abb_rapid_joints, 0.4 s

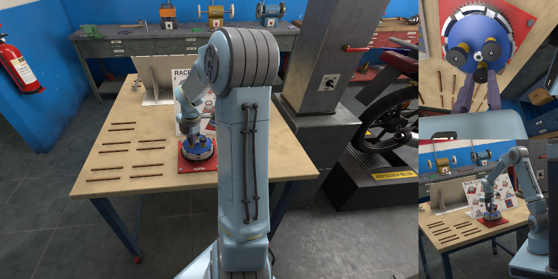R joints 39 22 20 112 -25 55 -117, 467 -178 108, 0 0 -100, -100 3 0, 24. Torso joints 456. Head -40 42. Camera 3 131 610, 57 -48 -67, -64 -76 0
MoveAbsJ [39.4,22.0,20.0,112.0,-24.7,55.4,-116.7], vmax, fine, tool0;
g_MoveTo 24.1;
Set_torso [456.0];
Set_head [-40.1,42.0];

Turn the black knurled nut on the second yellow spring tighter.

MoveAbsJ [29.2,21.8,8.4,111.2,-18.8,54.7,-70.6], vmax, fine, tool0;
g_MoveTo 15.2;
Set_head [-40.0,42.0];
